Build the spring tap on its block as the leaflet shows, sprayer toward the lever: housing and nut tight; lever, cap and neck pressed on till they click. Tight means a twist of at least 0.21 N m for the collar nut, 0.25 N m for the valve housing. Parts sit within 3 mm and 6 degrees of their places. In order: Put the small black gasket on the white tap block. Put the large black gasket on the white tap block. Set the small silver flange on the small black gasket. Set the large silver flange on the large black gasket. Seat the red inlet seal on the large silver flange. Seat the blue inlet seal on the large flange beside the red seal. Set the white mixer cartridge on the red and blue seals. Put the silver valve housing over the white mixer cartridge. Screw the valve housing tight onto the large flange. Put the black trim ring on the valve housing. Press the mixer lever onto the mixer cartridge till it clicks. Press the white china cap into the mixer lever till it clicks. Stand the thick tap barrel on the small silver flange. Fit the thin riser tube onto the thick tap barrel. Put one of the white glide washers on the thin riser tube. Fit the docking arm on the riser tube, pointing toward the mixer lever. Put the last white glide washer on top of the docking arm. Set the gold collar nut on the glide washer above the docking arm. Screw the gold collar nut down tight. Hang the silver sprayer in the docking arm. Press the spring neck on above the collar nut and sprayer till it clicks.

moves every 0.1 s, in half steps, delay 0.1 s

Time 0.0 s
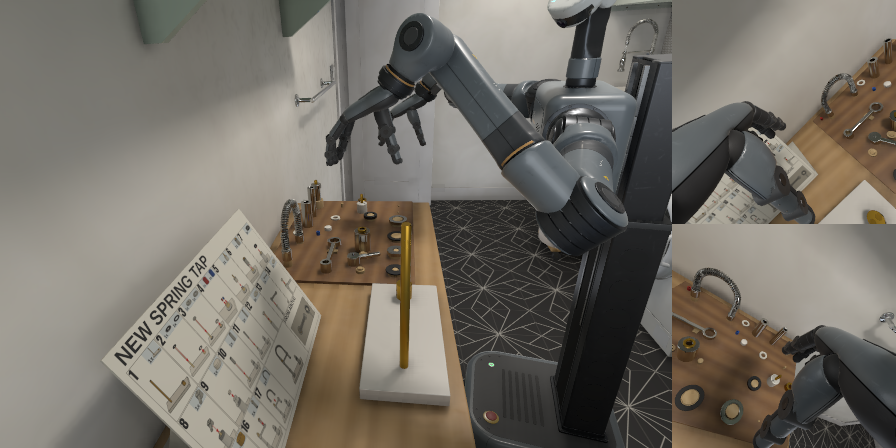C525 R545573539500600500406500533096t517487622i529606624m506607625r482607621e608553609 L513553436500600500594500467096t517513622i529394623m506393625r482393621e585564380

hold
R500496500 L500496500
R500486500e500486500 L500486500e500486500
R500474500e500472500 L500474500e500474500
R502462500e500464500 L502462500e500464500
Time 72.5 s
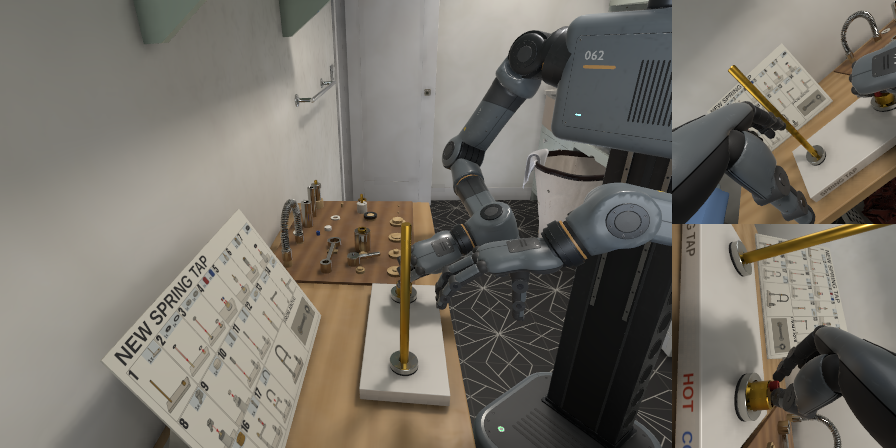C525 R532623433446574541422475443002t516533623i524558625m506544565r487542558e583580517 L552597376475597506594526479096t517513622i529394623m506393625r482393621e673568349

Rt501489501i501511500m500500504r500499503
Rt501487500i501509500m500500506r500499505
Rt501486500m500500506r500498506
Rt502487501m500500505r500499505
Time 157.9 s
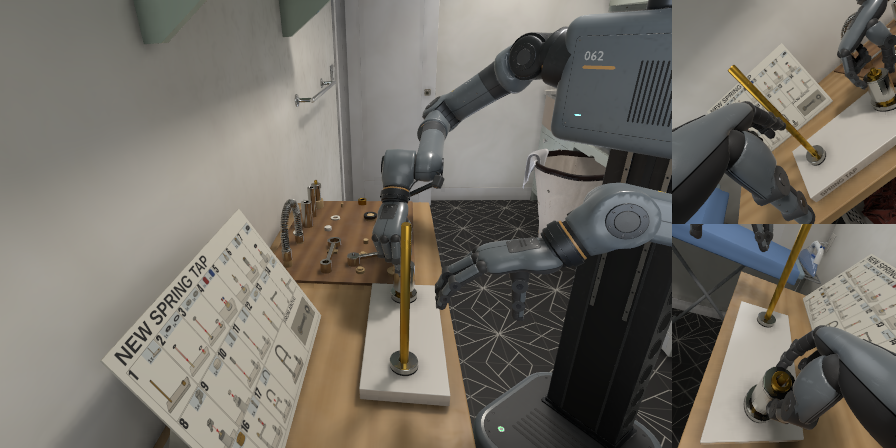C525 R531617437518598490448500414024t516519623i526573625m506545564r486543556e575557543 L551597376475597506594526479096t517513622i529394623m506393625r482393621e673568349

hold
hold
R500498502500520500500
R501498504500542500500
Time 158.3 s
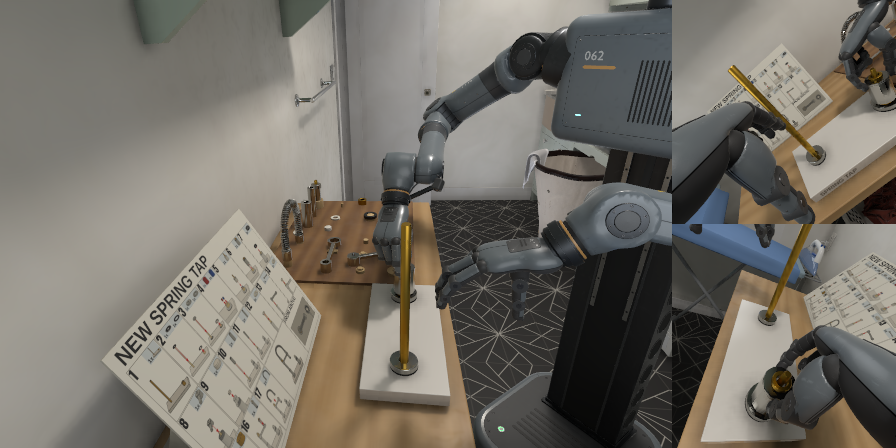C525 R531618437517598489443500418024t516519623i526573625m506545564r486543556e577559543 L551597376475597506594526479096t517513622i529394623m506393625r482393621e673568349

R503500504500564500500
R505500505500582502500
R505500505500590502500
R507500503500592500500
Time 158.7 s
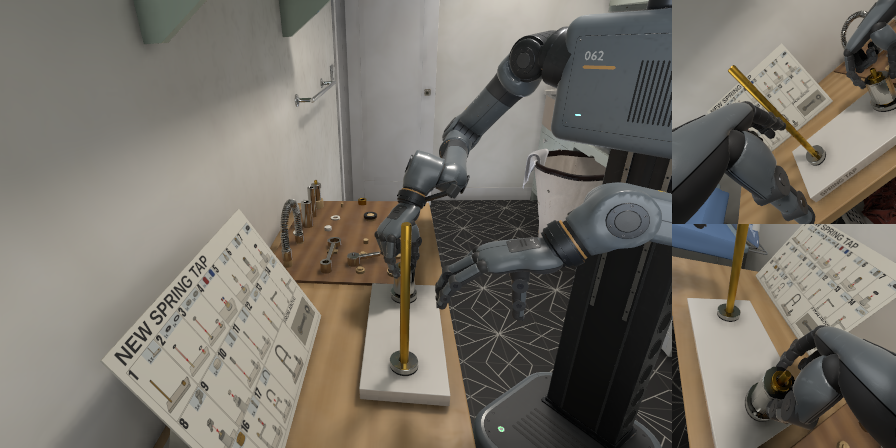C525 R532618437508598482408500462024t516519623i526573625m506545564r486543556e593575536 L552597376475597506594526479096t517513622i529394623m506393625r482393621e673568349

R506500501500592500500
R506500501500592502500
R508500498502592502500
R508500498502590500500e518530395
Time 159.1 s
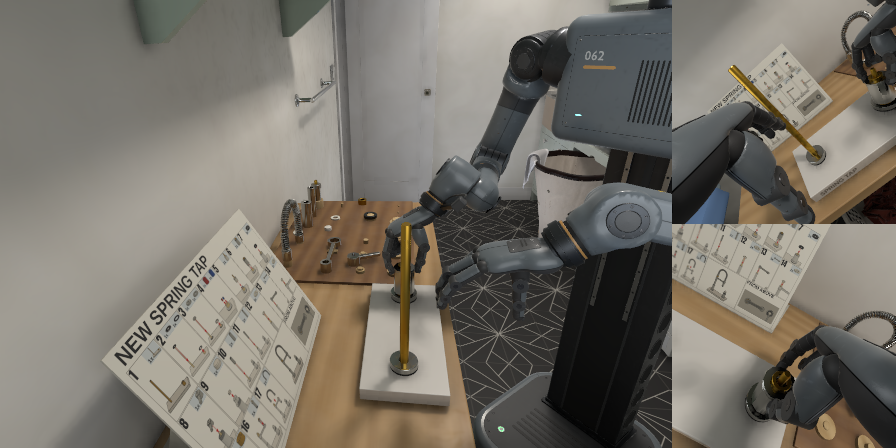C525 R533617437494598481405500531024t516519623i526573625m506545564r486543556e605588516 L552597376475597505594526479096t517513622i529394623m506393625r482393621e673568349

R506500497500590500500e510520392
R505500495500588500500
R505500495502572500500
R504500497502550500500t506524495i498476493
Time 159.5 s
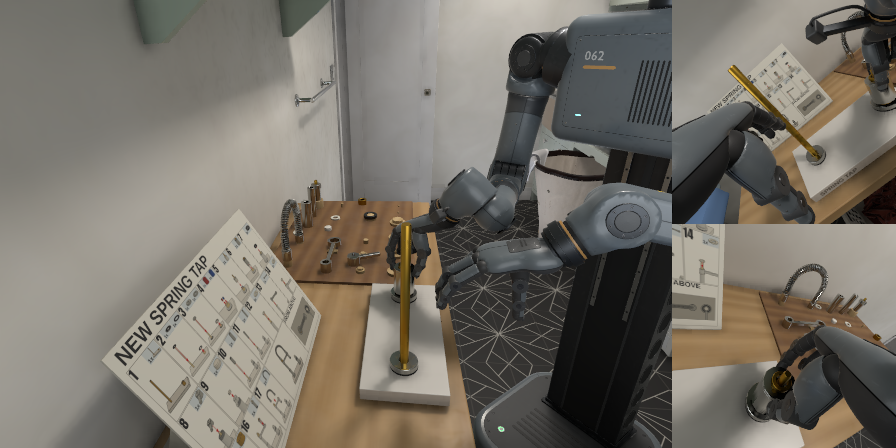C525 R533617436483598488442500581024t516519623i526573625m506545564r486543556e607590493 L552597376475597506594526479096t517513622i529394623m506393625r482393621e673568349

R504500497500526500500t502508499i499492498
Rt500499500i500501500
Rt500498500i500501500
R500500500t500498500i500501500
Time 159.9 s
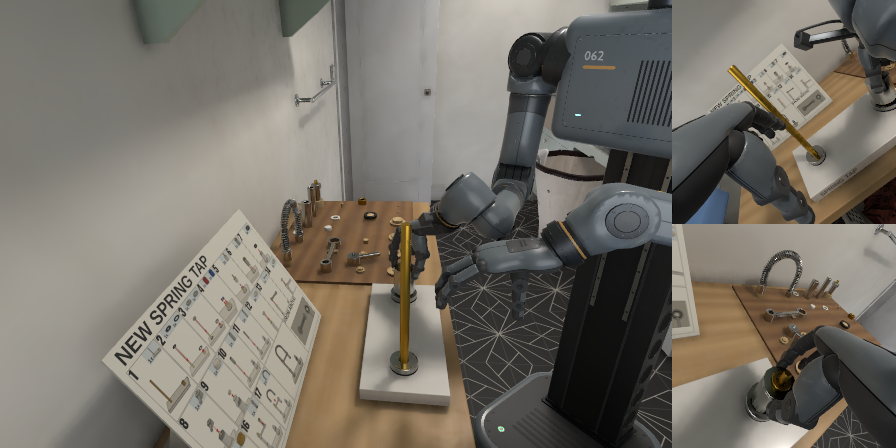C525 R534617436482598490452500587027t516517623i526575625m506545564r486543556e607590489 L552597376475597506594526479096t517513622i529394623m506393625r482393621e673568349

Rt500498500i500501500
Rt500494500i500504500m500500502r500499502
Rt501493500i501509500m500499506r500499505
Ri501507500m500500506r500497507
Rt501498500i500503500m500500506r500498507
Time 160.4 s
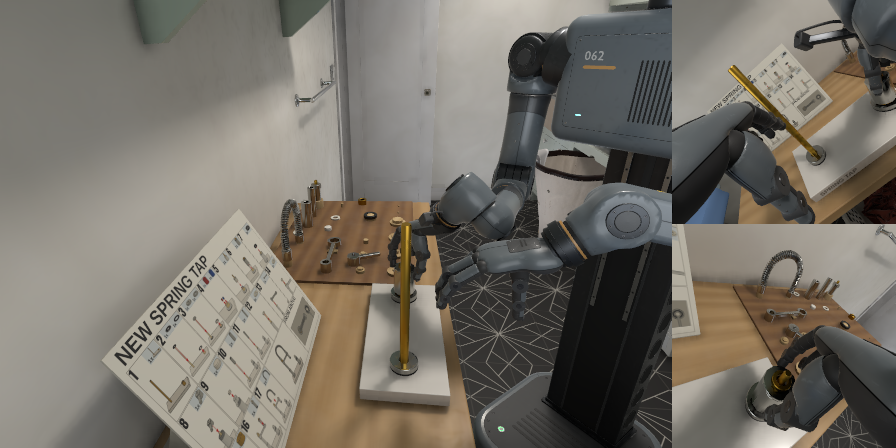C525 R534617436482598490451500587037t516510623i527583625m506544568r487541561e607590489 L552597376475597506594526479096t517513622i529394623m506393625r482393621e673568349

R500500500500498500500m500500506r500499505
R498500502500480500500r500500503
R498500502500458500500r500500502e496502554
R497500505500434500500
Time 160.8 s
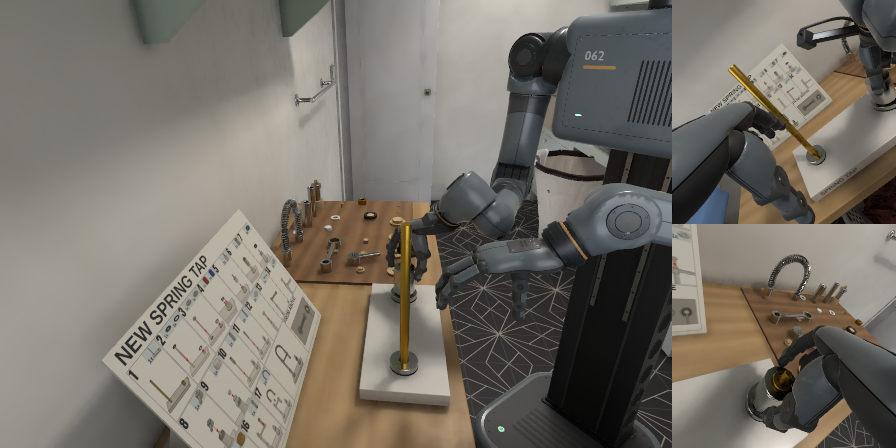C525 R533617436484598488438500578037t517510623i527582625m506544574r487540566e607590495 L552597375475597506594526479096t517513622i529394623m506393625r482393621e673568349

R495500507500416500500m500500501
R495500505500406500500e484480617
R494498503500404500500
R494498501500404498500
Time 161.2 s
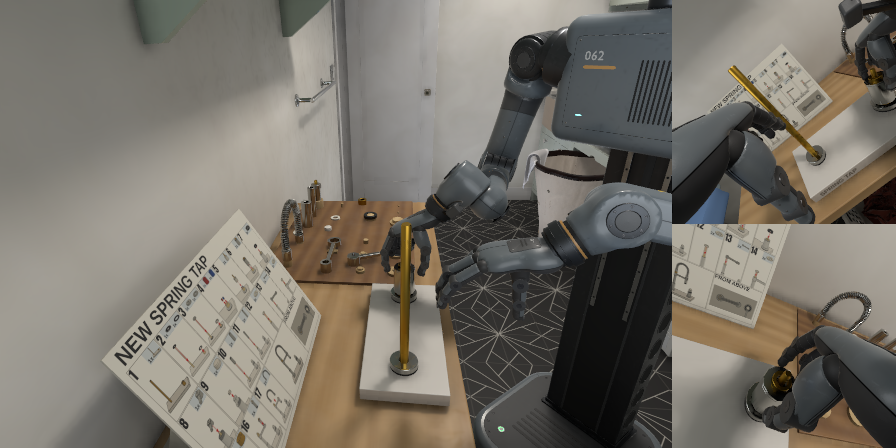C525 R532617437495598481402500522037t517510623i527582625m506544575r487540566e604586519 L552597376475597506594526479096t517513622i529394623m506393625r482393621e673568349

R494498499500406498500e456448598
R491498498498406500500
R493498497498406500500
R493498497498404498500
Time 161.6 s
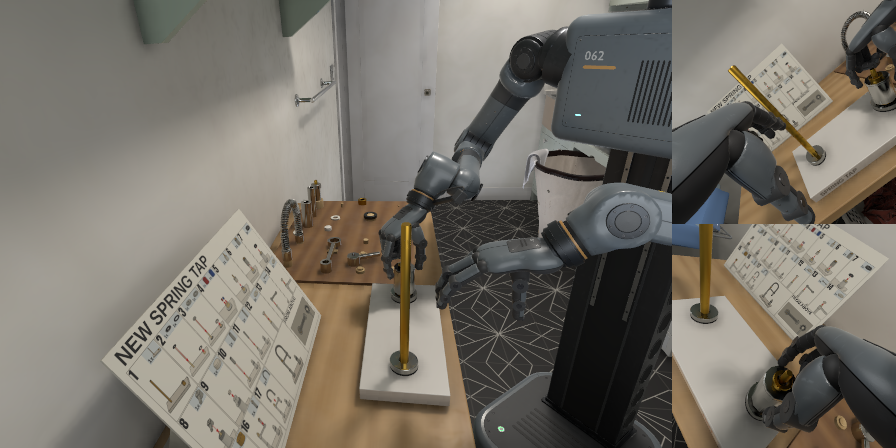C525 R532618437509598484412500452037t517510623i527582625m506544575r487540566e591573537 L552597376475597506594526479096t517513622i529394623m506393625r482393621e673568349

R493498495500404498500
R493496493500406498500
R491498496500406498500
R493498495500406498500e424448464
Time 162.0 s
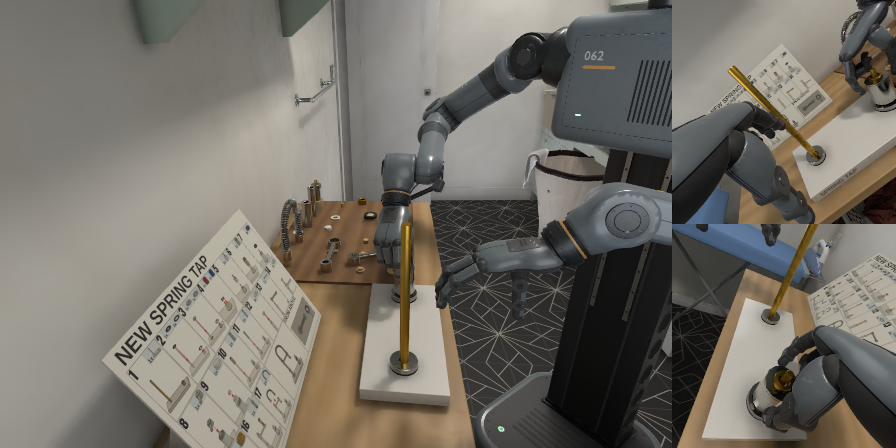C525 R531619437519598495467502406037t517510623i527582625m506544575r487540566e569553541 L552597376475597505594526479096t517513622i529394623m506393625r482393621e673568349

R497494493498408498500
R500494490498406498500
R502496491500406498500
R502496491500424498500
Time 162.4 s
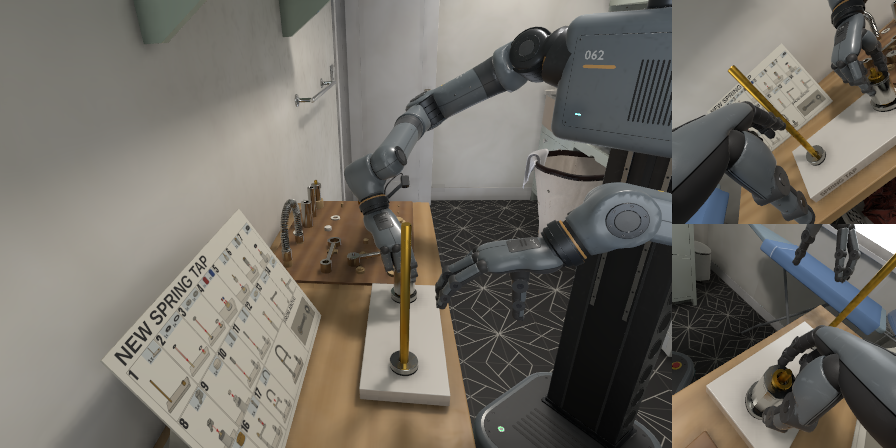C525 R531618436518598508537501407037t517510623i527582625m506544575r487540566e558552527 L552597376475597505594526479096t517513622i529394623m506393625r482393621e673568349

R501496494502446498500t500502500i500498500
R502496498502472498500t500504500i499495500
Rt500504500
R500500500500498500500t500504500i499495500
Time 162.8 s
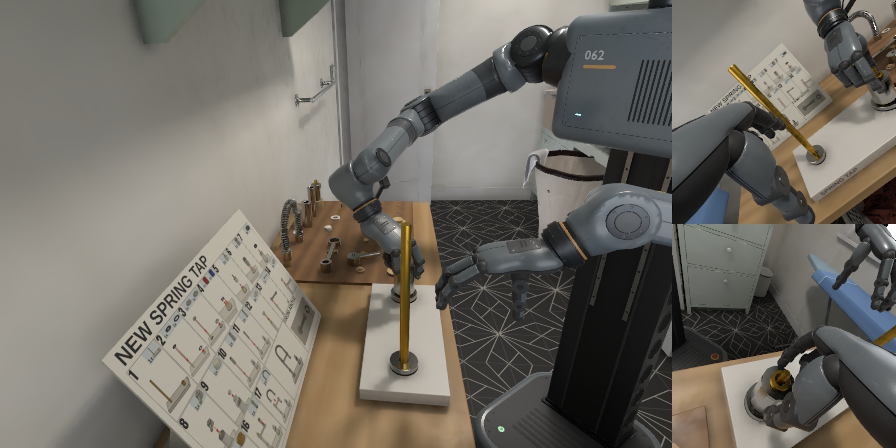C525 R531618435516598512559500419032t517513623i526579625m506544575r487540566e554552519 L552597376475597506594526479096t517513622i529394623m506393625r482393621e673568349

R500500500t500503500i499495500
Rt500503500i499494500
Rt500503500i500499500
Rt500504500
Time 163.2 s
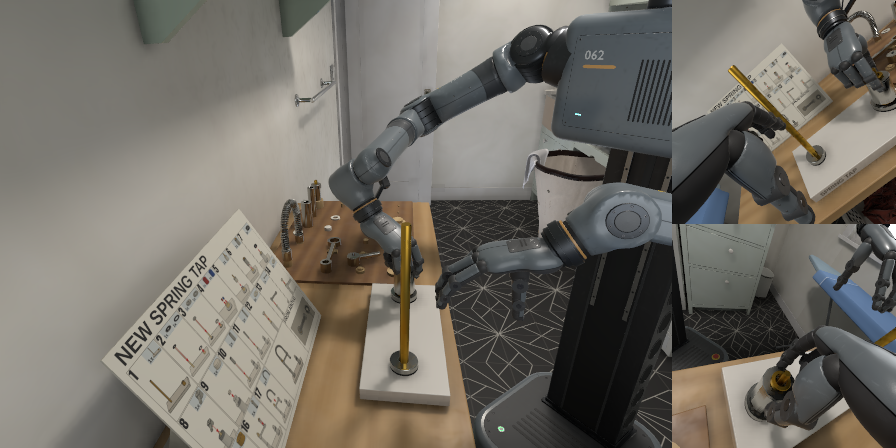C525 R531618435516598512560500420028t517516624i526575625m506544575r487540566e554552519 L552597376475597506594526479096t517513622i529394623m506393625r482393621e673568349

Rt500505500i499492499
Rt501517497i498480495m500500497r500501498
Rt502527493i497469490r500500497
Rt503530492i497468489m500500497
R498498500500504500500t504531491i497467488m500500497r500500497
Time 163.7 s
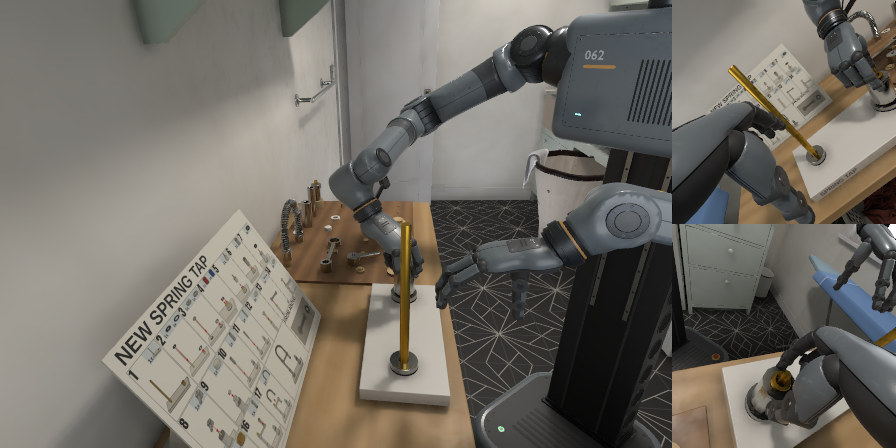C525 R531618435516598513560500420024t515518623i526573625m506544572r487540564e554552519 L552597376475597506594526479096t517513622i529394623m506393625r482393621e673568349

R496500501500520500500m500500497r500500497
R496500503500538500500m500500497
R497500505500562500500m500500497r500500497
R495500507500580500500
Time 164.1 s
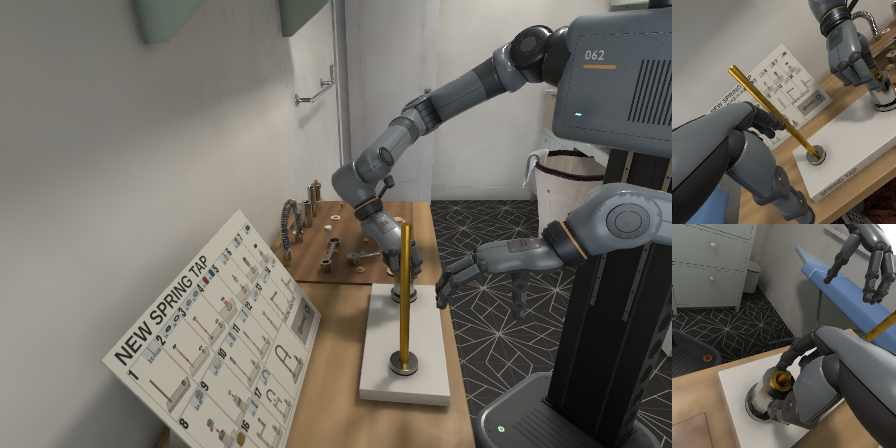C525 R531618436519598509541501409023t514519623i526573625m506544569r487540561e558552527 L552597376475597506594526479096t517513622i529394623m506393625r482393621e673568349

R497500507498586502500t507530492m500500497r500501497
R497502507498588502500
R500502508498588500500t508530492m500500497r500501498
R503502506498590500500e566538538
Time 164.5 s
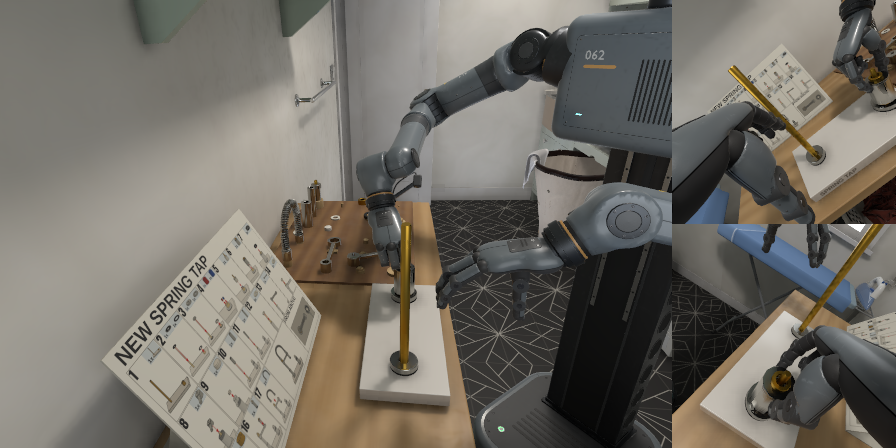C525 R531618436520598497477501403023t514519623i526573625m506544566r487541558e568551541 L552597376475597506594526479096t517513622i529394623m506393625r482393621e673568349

R505502505498588500500
R505500505498588500500m500501499r500501499
R505500503500590502500
R507500503500590502500
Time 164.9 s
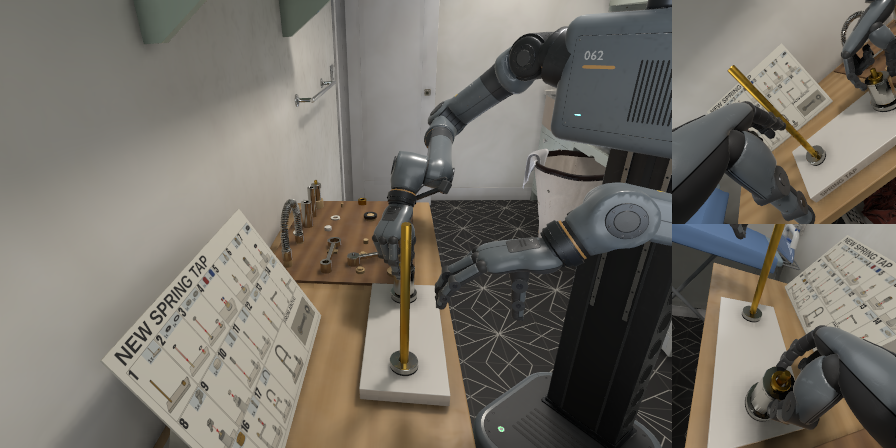C525 R531618437513598484421501439024t515519623i526573625m506544564r487542557e586568540 L551597376475597506594525479096t517513622i529394623m506393625r482393621e673568349

R507500503500590502500
R506500501500590502500
R508500500500590502500
R508500498500590500500e532548404
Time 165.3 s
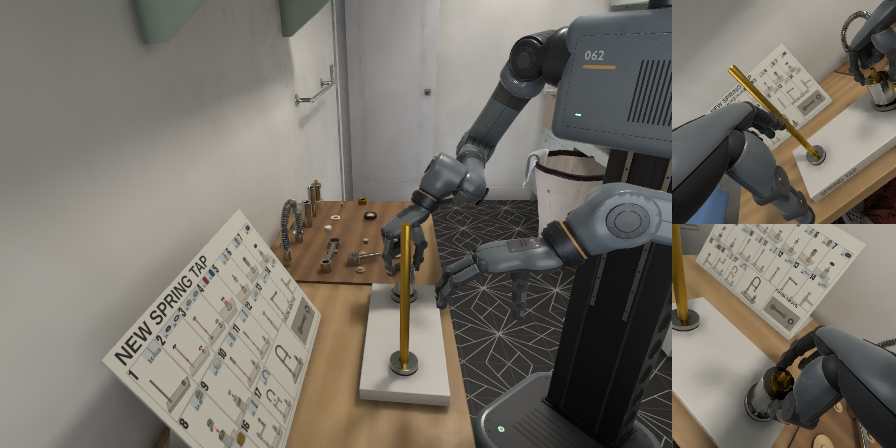C525 R532618437500598480400500502024t515518623i526573625m506545564r486542557e601584524 L552597376475597506594526479096t517513622i529394623m506393625r482393621e673568349

R507500497502588500500
R507500497502586500500
R505500495502570502500t508531491
R503500495502550502500
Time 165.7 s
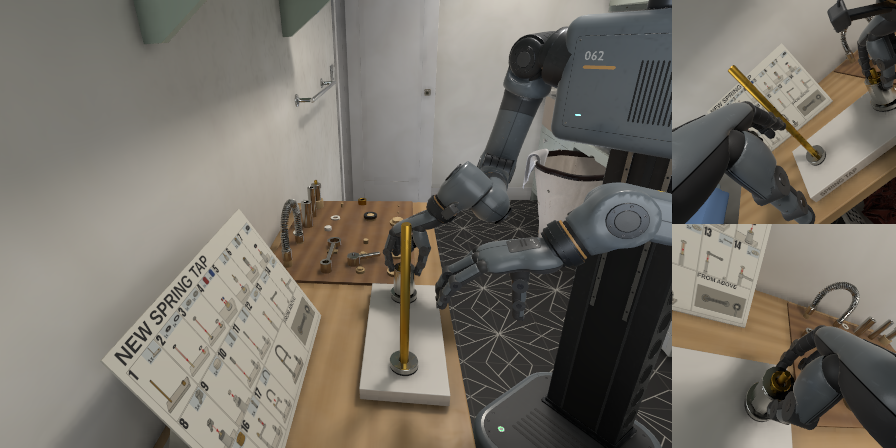C525 R533617437488598484422501562024t514518623i526573625m506545564r486542557e605590503 L552597376475597506594526479096t517513622i529394623m506393625r482393621e673568349

R504500497502528500500
hold
Rt508528493i497470490r500501500
Rt508520496i498478494m500500499r500501499
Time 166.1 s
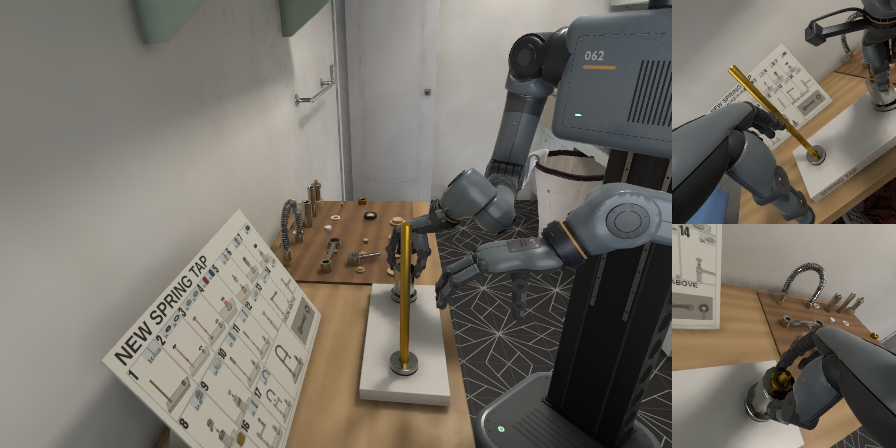C525 R533617437485598487434500575024t515518623i526573625m506545564r486542557e605590498 L552597376475597506594526479096t517513622i529394623m506393625r482393621e673568349

Rt507514498i498484496
Ri498483496
Rt502507499i499491498
Rt498501500i500499500m500500501r500500501
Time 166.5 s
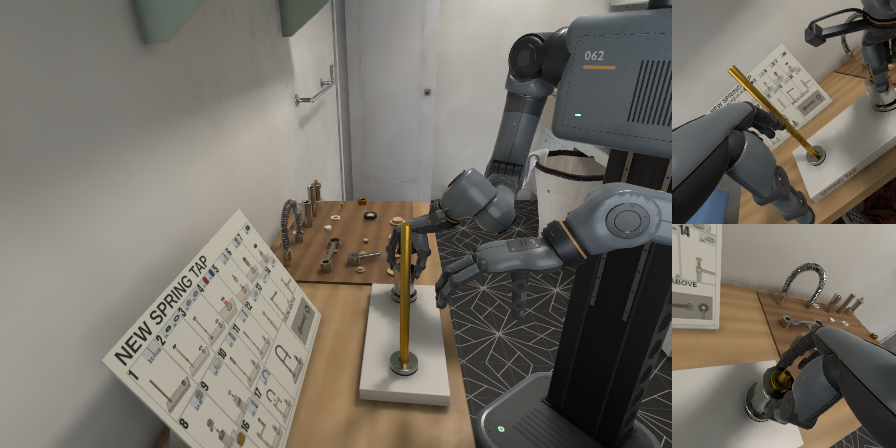C525 R533617437485598487434500575026t518517624i526573625m506545563r486543556e605590498 L552597376475597506594526479096t517513622i529394623m506393625r482393621e673568349

Rt498500500i500501500
Rt499499500i500501500
Rt500499500i500502500
Rt500498500i500502500
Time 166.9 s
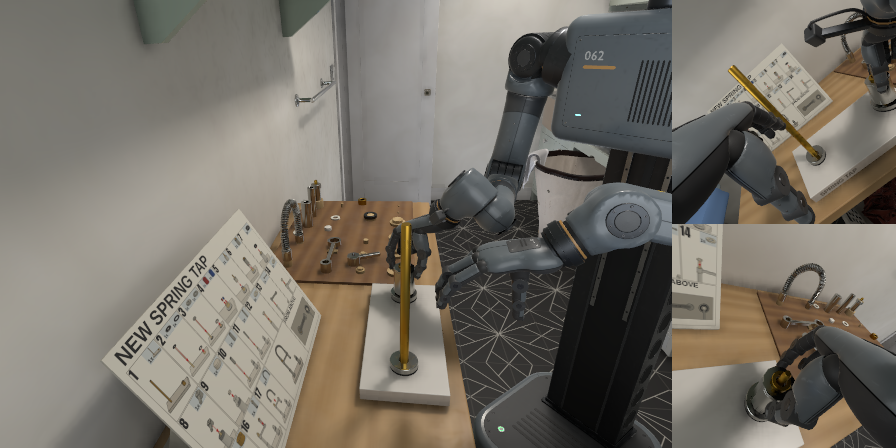C525 R533617436485598487433500575029t516516624i526576625m506545564r486543557e605590498 L552597376475597506594526479096t517513622i529394623m506393625r482393621e673568349

Rt500493500i501508500m500499504r500498503
Rt500494500m500499507r500497506
Ri500504500m500498508r500497507
Rt500499500m500500506r500499506
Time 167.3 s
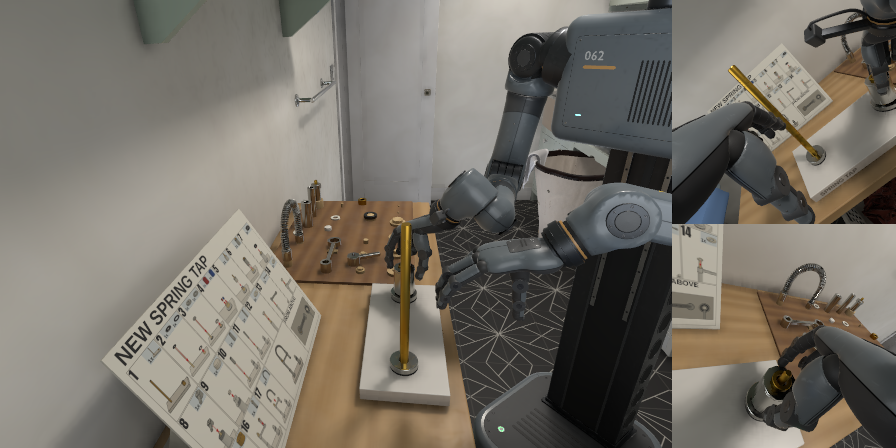C525 R533617436485598487433500575037t516510624i527583625m506543570r487540562e605590498 L552597376475597506594526479096t517513622i529394623m506393625r482393621e673568349

R498500500500488500500m500500504r500500504
R498500502500468500500m500501503r500500503e492496544
R497500505500444500500
R493500507500420500500
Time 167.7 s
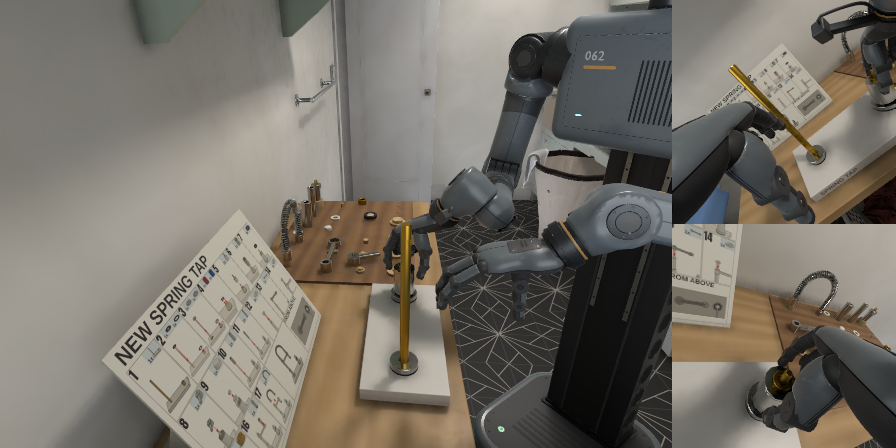C525 R533617436488598484418499557037t516510624i527582625m506544574r487540566e604589507 L552597375475597506594526479096t517513622i529394623m506393625r482393621e673568349

R493500505500404500500e478466616
R494498501498402498500e465452615
R494498499498400498500
R493498497500400500500
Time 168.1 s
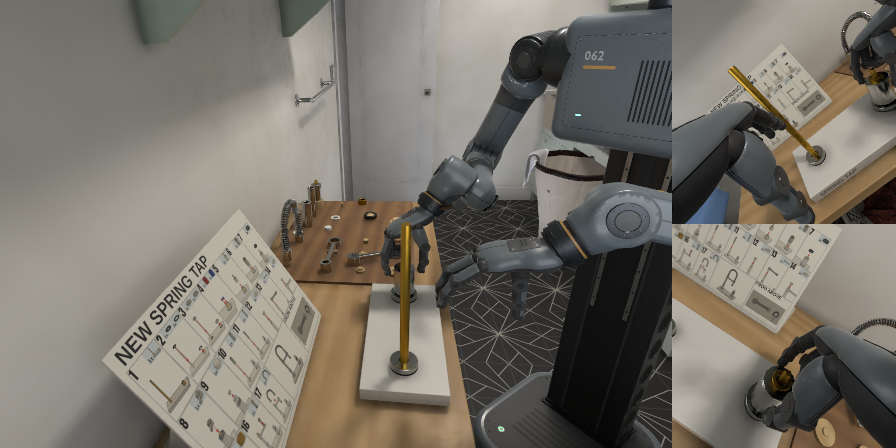C525 R532618437503598481401500487037t516510624i527582625m506544575r487540566e597580531 L552597376475597506594526479096t517513622i529394623m506393625r482393621e673568349

R493498497500400500500e423414578
R493498495498400498500
R493498495498402498500
R493496495498408498500
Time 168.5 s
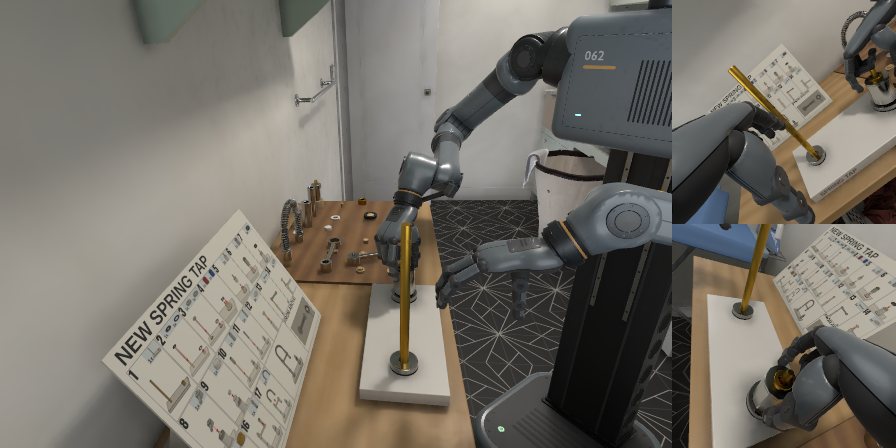C525 R532619437515598489438501422037t516510624i527582625m506544575r487540566e577559543 L552597376475597505594526479096t517513622i529394623m506393625r482393621e673568349

R493496495500412498500e415422482
R493496495500410498500
R497496493500408498500
R498494492500406498500
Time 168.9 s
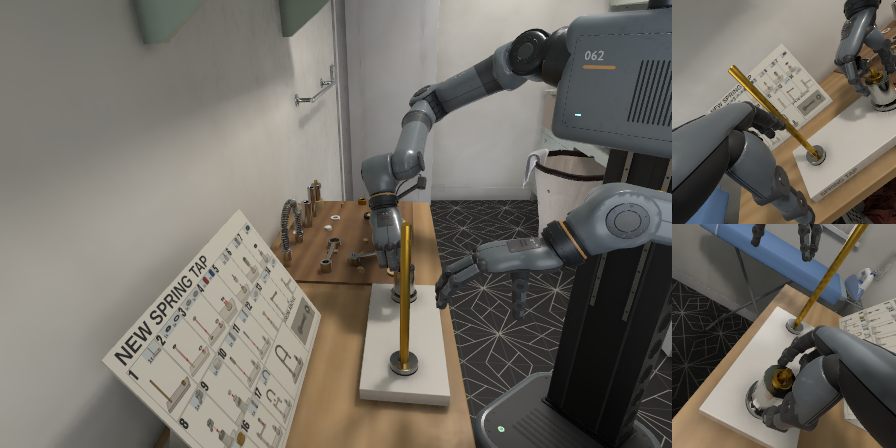C525 R531619437519598502501501400037t516510624i527582625m506544575r487540566e561548535 L552597376475597505594526479096t517513622i529394623m506393625r482393621e673568349

R502496491500406498500
R502496491500422498500
R503496493500446498500t501502500i500497500
R502496498500472498500t501504500i500496500
